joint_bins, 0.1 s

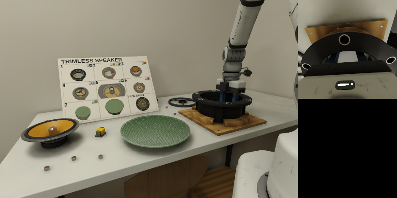R joints 71 39 102 0 39 55, 234 -514 43, -1 0 -100, -81 59 1, 51. Torso joints 495. Camera 174 239 276, 51 -82 -27, -85 -52 -2

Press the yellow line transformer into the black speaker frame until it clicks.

128 122 127 128 135 128 115 128
